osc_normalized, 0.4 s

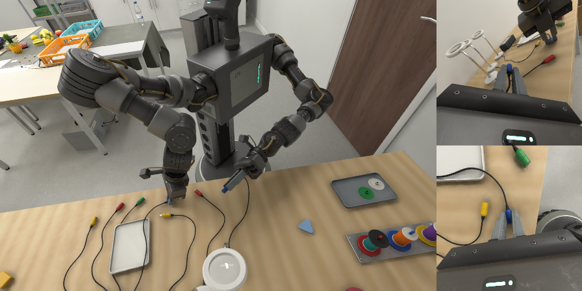R 256 -549 15, -15 -31 -94, -93 36 3, 13. L 397 -404 77, -1 -99 -10, -67 8 -74, 12. Camera 650 -630 630, -53 43 -73, 70 71 -9

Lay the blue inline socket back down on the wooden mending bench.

[0.001, 0.000, 0.000, 0.000, 0.000, 0.000, 0.53, 0.001, 0.000, 0.000, 0.000, 0.000, 0.000, 1.00]
